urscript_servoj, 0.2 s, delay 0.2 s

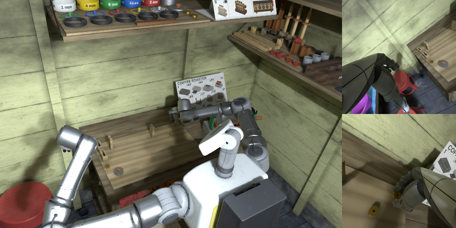R joints 83 52 -95 89 53 -57 86, 797 -236 80, 1 0 -100, 97 -23 1, 19, tips 16 32 134, 26 67 136, 7 68 135, -10 44 66. L joints 10 86 26 129 85 -92 39, 484 471 320, 0 0 -100, -100 0 0, 104, tips 9 10 133, 25 -112 135, 7 -113 135, -11 -113 131. Torso joints 648. Base. Camera -462 582 1202, 69 -43 -58, -49 -87 7
servoj([1.4489, 0.9125, -1.6551, 1.5595, 0.9325, -0.9990, 1.4940]) # right
rq_move(209) # right
set_thumb([0.016, 0.032, 0.134]) # right
set_index([0.026, 0.067, 0.136]) # right
set_middle([0.007, 0.068, 0.135]) # right
set_ring([-0.010, 0.044, 0.066]) # right
servoj([0.1745, 1.4971, 0.4551, 2.2491, 1.4820, -1.6084, 0.6879]) # left
rq_move(0) # left
set_thumb([0.009, 0.010, 0.133]) # left
set_index([0.025, -0.112, 0.135]) # left
set_middle([0.007, -0.113, 0.135]) # left
set_ring([-0.011, -0.113, 0.131]) # left
set_torso([0.648])
set_base([0.000, 0.000, 0.0000])

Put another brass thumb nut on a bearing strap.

servoj([1.5335, 1.1587, -1.6023, 1.7783, 1.0870, -0.9640, 1.2275]) # right
rq_move(247) # right
set_thumb([0.017, 0.044, 0.131]) # right
set_index([0.025, 0.059, 0.134]) # right
set_middle([0.007, 0.063, 0.134]) # right
set_ring([-0.010, 0.045, 0.062]) # right
servoj([0.1746, 1.4966, 0.4545, 2.2492, 1.4809, -1.6078, 0.6878]) # left
set_base([0.000, 0.000, 0.0001])
